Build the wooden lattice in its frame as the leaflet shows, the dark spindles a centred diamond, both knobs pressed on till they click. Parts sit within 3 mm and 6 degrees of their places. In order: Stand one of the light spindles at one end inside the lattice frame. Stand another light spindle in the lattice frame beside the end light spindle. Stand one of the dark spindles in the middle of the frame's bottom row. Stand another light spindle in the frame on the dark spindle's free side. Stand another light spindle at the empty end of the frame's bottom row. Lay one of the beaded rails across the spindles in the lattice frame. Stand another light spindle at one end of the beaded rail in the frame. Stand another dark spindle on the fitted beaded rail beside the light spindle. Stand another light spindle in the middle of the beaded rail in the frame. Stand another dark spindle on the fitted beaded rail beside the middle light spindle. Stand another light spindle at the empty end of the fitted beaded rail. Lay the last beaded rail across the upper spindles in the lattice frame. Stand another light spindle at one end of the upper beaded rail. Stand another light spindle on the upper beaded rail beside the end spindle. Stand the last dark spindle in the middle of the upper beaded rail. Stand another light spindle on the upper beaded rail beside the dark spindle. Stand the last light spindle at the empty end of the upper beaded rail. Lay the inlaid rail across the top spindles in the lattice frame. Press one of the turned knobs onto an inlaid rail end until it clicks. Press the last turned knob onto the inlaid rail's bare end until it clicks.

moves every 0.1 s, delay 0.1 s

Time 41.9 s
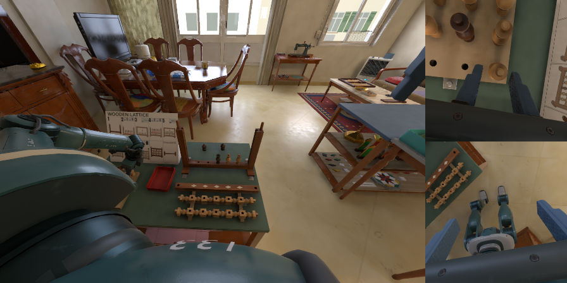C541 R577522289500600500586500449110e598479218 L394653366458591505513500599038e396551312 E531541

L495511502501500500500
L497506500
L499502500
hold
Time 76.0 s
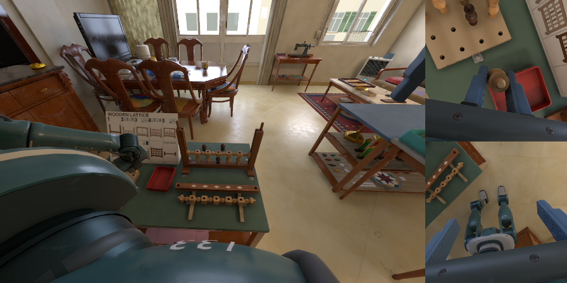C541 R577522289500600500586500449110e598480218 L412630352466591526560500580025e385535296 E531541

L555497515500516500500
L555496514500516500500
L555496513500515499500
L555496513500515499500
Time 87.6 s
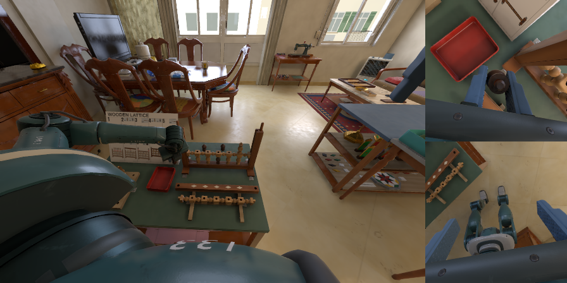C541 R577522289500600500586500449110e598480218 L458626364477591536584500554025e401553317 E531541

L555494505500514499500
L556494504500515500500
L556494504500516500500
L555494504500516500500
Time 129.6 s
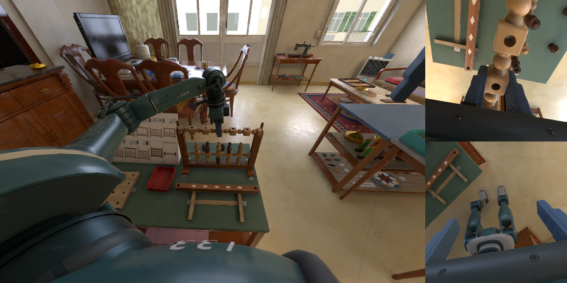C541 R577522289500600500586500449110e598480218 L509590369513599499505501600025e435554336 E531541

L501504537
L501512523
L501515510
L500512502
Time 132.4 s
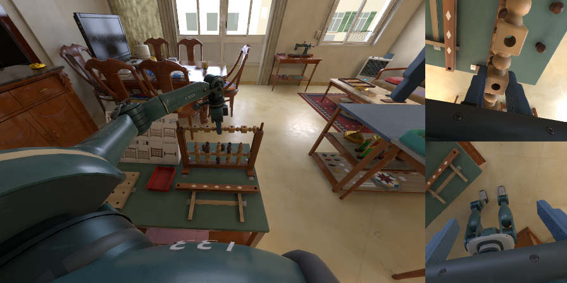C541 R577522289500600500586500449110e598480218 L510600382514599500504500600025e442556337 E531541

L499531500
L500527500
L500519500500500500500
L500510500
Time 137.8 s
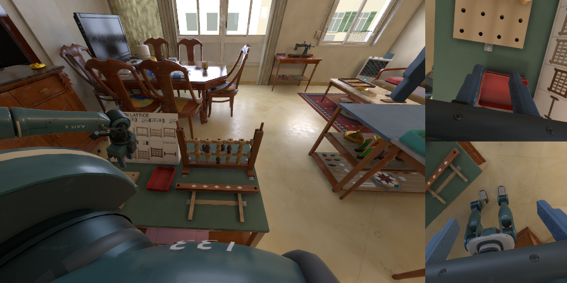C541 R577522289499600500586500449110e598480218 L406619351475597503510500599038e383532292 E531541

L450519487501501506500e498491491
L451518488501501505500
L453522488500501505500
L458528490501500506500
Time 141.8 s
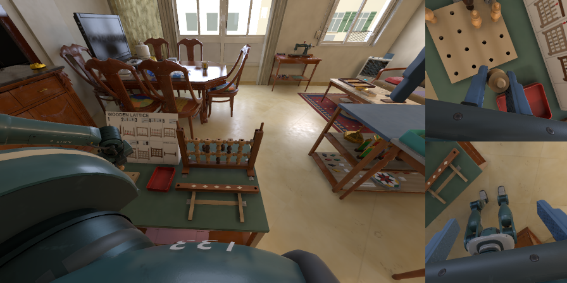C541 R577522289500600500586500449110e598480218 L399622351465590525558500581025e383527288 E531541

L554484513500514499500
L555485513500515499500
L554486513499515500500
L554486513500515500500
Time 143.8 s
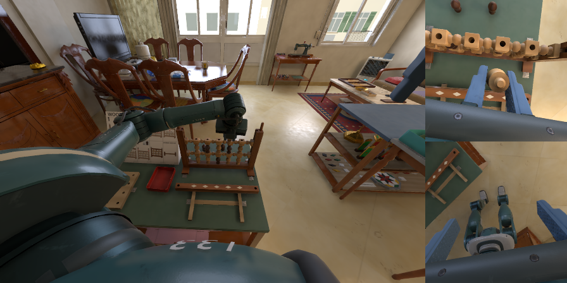C541 R577522289500600500586500449110e598480218 L523599369507591541598500483025e443560336 E531541

L538509532500516499500
L524510530500512499500
L512508522500507499500
L504504512
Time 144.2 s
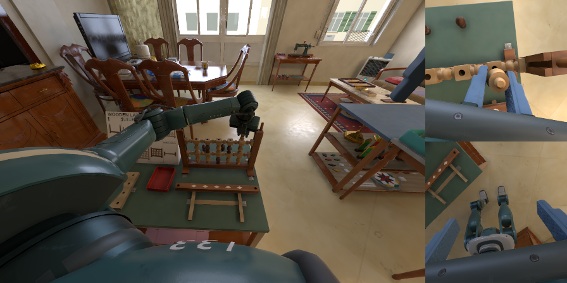C541 R577522289500600500586500449110e598480218 L538603380515591539593501463025e456560337 E531541

L500501505500501499500
hold
hold
hold
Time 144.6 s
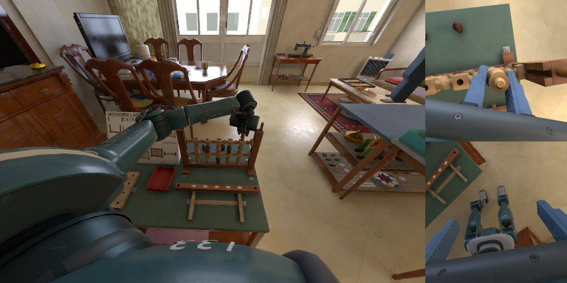C541 R577522289500600500586500449110e598480218 L538603383517591539592500461025e457560337 E531541

hold
L500501499
L500502499
L500504499
L500505499
L500506499
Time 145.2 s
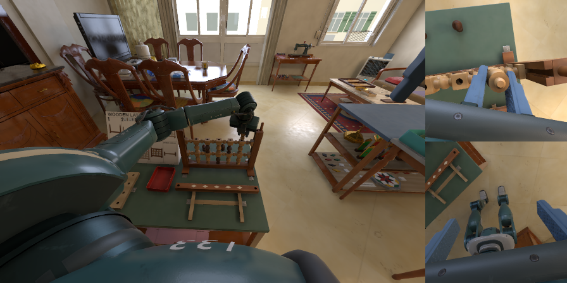C541 R577522289500600500586500449110e598480218 L538604382517591539592500461025e457560337 E531541

L500506500
L500506500
L500506500
L500504500
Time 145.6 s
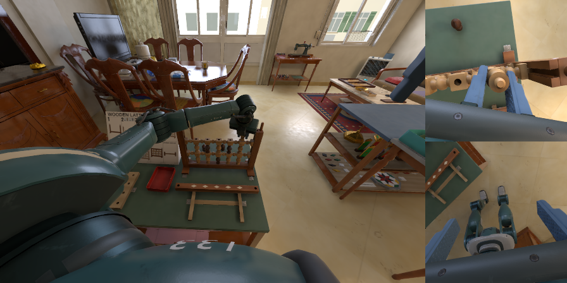C541 R577522289500600500586500449110e598480218 L538607382517591539592500461025e457561336 E531541

hold
L500502500500500501500
hold
L499502500500500500513
hold
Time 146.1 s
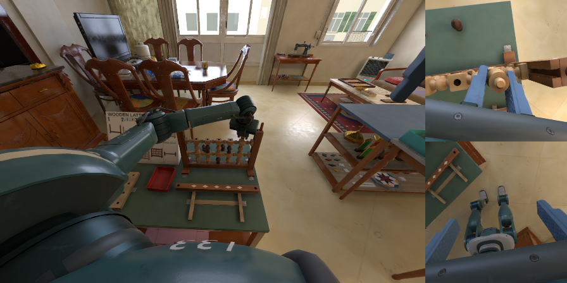C541 R577522289500600500586500449110e598480218 L538607382516591539592500461025e457562337 E531541

hold
hold
hold
L498497495
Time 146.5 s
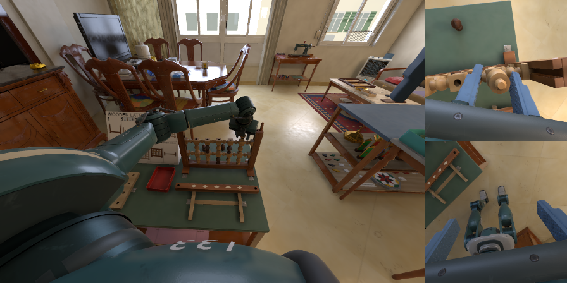C541 R577522289500600500586500449110e598480218 L538608382516591539592500461038e457562336 E531541

L495492488500498500500
L488486478500496500500
L480480467500494501500
L468479468500493501500
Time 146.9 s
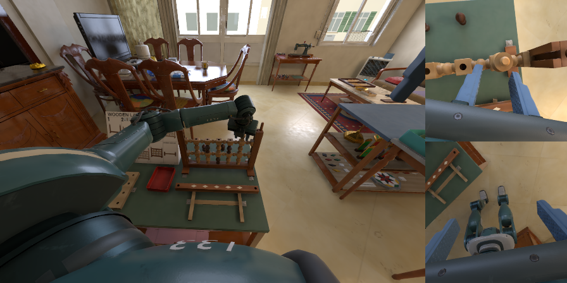C541 R577522289499600500586500449110e598480218 L534603375515591540594500465038e453561337 E531541

L456483477500491500500
L447489487500490500500
L444492494499490500500
L443494497499490501500
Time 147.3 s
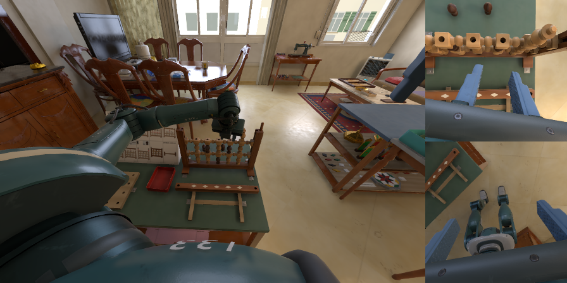C541 R577522289499600500586500449110e598480218 L518597367511590542597500476038e438559335 E531541

L443494498499490501500
L442494497500490500500
L442494497500490500500
L443496497500490500500
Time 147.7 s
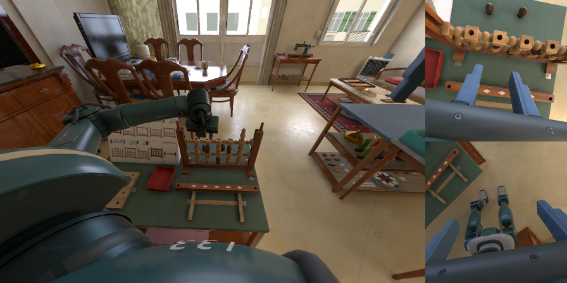C541 R577522289499600500586500449110e598480218 L491594365504590543600500492038e417554328 E531541

L443498498500489501500
L443502497499488501500
L443504497499487500500
L443507496500486500500
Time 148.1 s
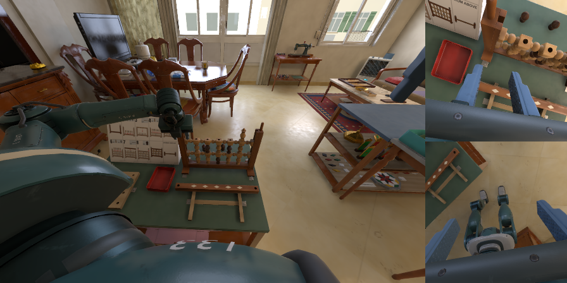C541 R577522289499600500586500449110e598480218 L469594364497591542600500506038e399548316 E531541

L444510496500485500500
L445514495500484500500
L445517495500483500500
L446519495500482501500
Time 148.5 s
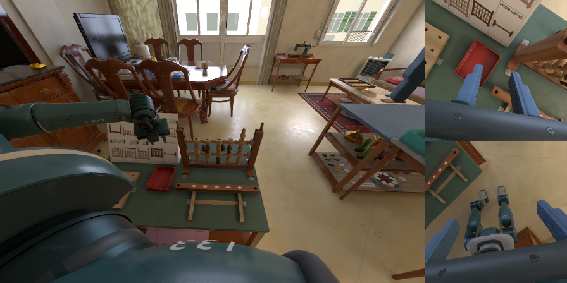C541 R577522289499600500586500449110e598480218 L445598363489591541596500528038e388539301 E531541

L447521495500482501500
L448523495500482500500
L448524495500481500500
L449525495500481500500
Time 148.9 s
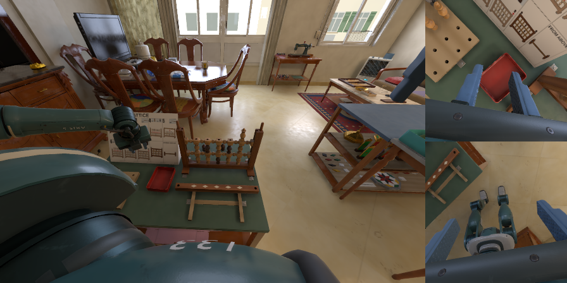C541 R577522289499600500586500449110e598480218 L419609360477591535583500555038e383531291 E531541

L449525494500481500500e498497493
L449524494500481500500e498498494
L449524494501481500500e499499497
L449525494500481501500e500501501
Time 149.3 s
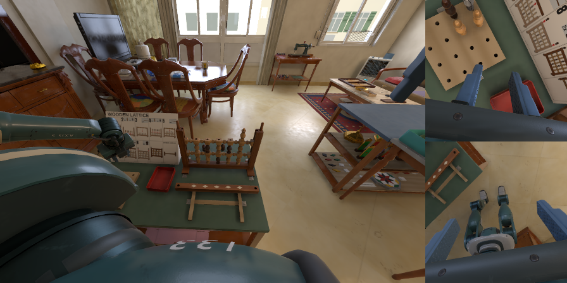C541 R577522289499600500586500449110e598479218 L397619358468591527565500576038e382529288 E531541

L450525494500481501500e501504505
L455527494500481500500e502507508
L461530495500481500500
L471534496500481500500
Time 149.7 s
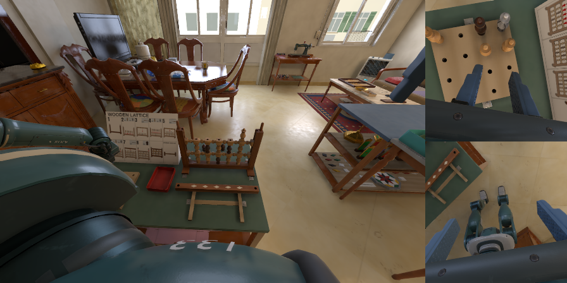C541 R577522289500600500586500449110e598480218 L379629356462591518544500590038e383531290 E531541

L481538497501482500500
L490535498501485501500
L496526499500489501500
L499515500500493500500
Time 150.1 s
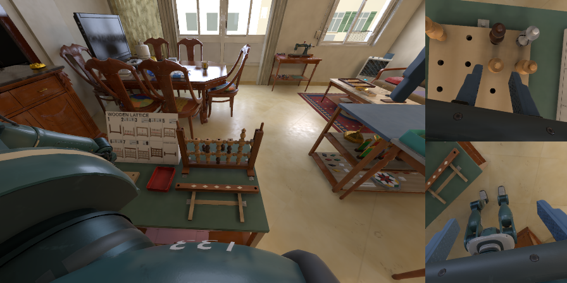C541 R577522289500600500586500449110e598480218 L370646354458590507517500599038e386539298 E531541

L500506500
hold
hold
L500500500
L498504501
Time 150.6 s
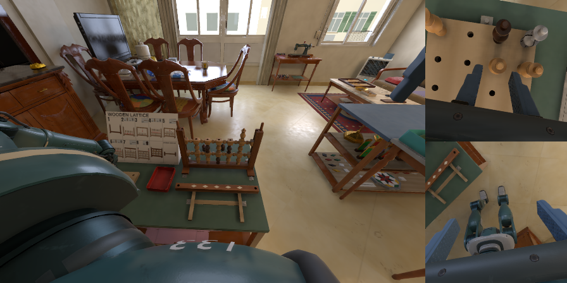C541 R577522289500600500586500449110e598480218 L369649354458591506513500599038e388542301 E531541

L496510501
L493516501
L491519501
L492517502
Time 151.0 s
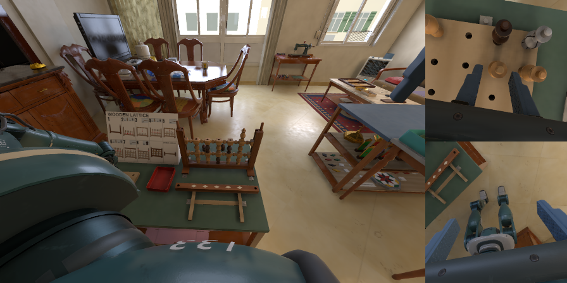C541 R577522289500600500586500449110e598480218 L368653354458591506513500599038e389544303 E531541

L495513501
L497506501
hold
L500500500
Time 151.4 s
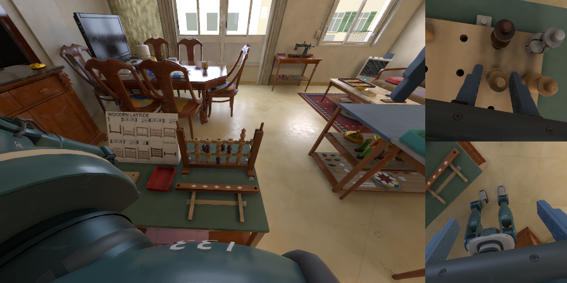C541 R577522289500600500586500449110e598480218 L365658355458591506513500599038e391548305 E531541

L501500500500500500477
hold
L500500500
hold
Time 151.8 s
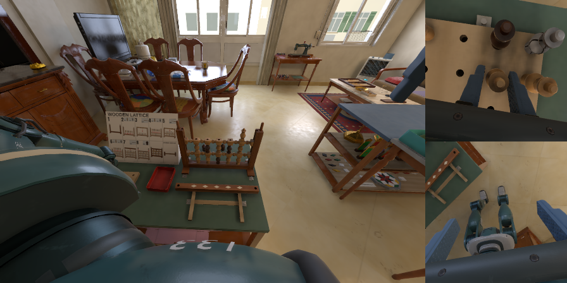C541 R577522289500600500586500449110e598480218 L365658355458591506513500599028e391548305 E531541

hold
hold
L500498500
L500490500
L501480500500501500500
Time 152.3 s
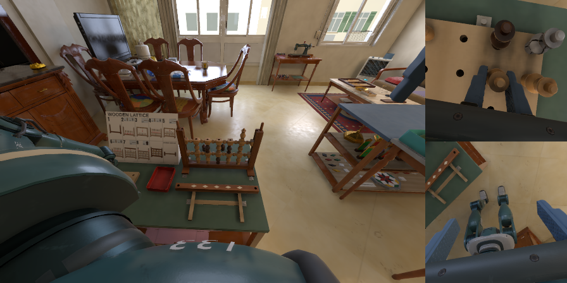C541 R577522289500600500586500449110e598480218 L365658355458591506513500599025e391548305 E531541

L502465500500504500500
L506453501500508500500
L516450501499512500500
L528454503499515500500e489478475
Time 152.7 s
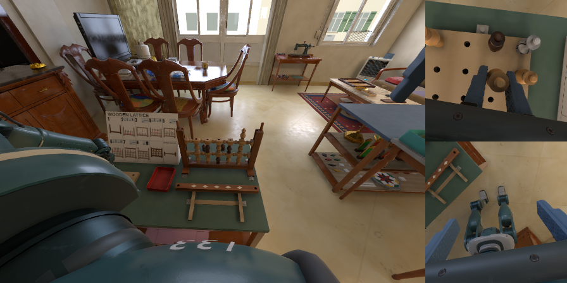C541 R577522289500600500586500449110e598480218 L366644355458590508519500598025e386539299 E531541

L540464504499515500500
L548473505500514500500
L553480505500514500500
L554483506500514500500
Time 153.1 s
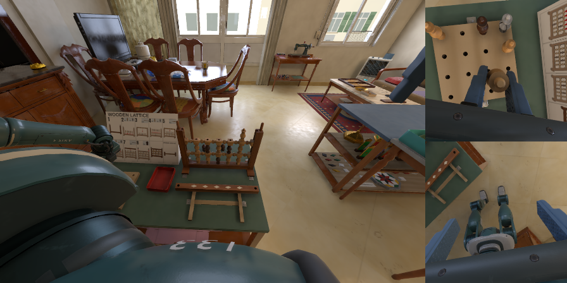C541 R577522289500600500586500449110e598480218 L382628357461590517539500592025e383532291 E531541

L555484506499513500500
L555485506499513500500
L554485506500513499500
L554484505500513499500
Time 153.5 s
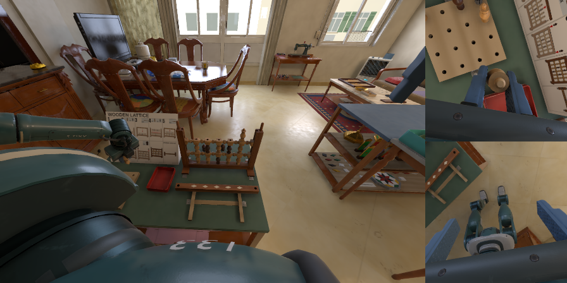C541 R577522289500600500586500449110e598480218 L405620359465590524557501582025e384534294 E531541

L554484505500513500500
L555485505500513500500
L555485506500513500500
L555486506500514500500
